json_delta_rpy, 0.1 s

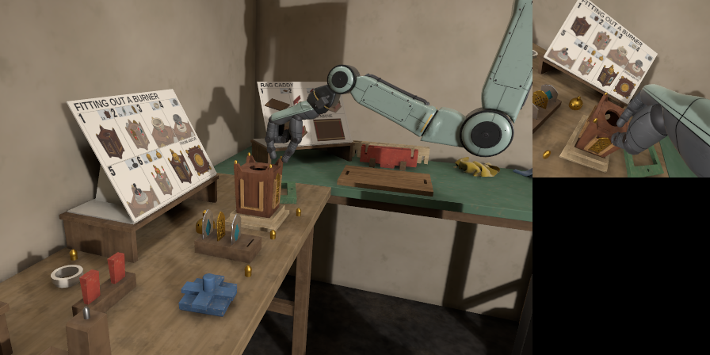R 618 -113 201, 16 1 -99, 95 -26 15, 6, tips 19 39 149, 21 74 150, 8 54 79, -14 51 73. Base. Camera 442 909 455, 19 -94 -30, -98 -21 2

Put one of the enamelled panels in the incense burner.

{"arm": {"position": {"x": 1.4, "y": 8.5, "z": 5.1}, "rotation": {"roll": 0.0, "pitch": 0.2, "yaw": 0.0}, "middle": {"middle_x": 0.0, "middle_y": -0.5, "middle_z": 2.0}, "ring": {"ring_x": 0.5, "ring_y": -0.9, "ring_z": 1.7}}}
